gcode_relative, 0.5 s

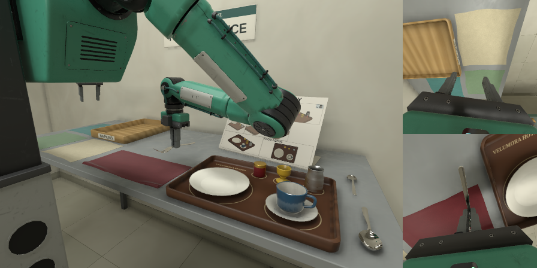R 344 -109 99, 0 0 -100, -24 -97 0, 6. L 371 434 243, 6 25 -97, -96 26 0, 62. Base. Camera -258 -571 335, 84 49 -25, 50 -86 0

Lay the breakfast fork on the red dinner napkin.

T1 G91 G1 X-45.3 Y43.5 Z-2.9 A0.1 B-0.3 C11.1 S5.0
T2 G91 G1 X0.0 Y0.4 Z-0.2
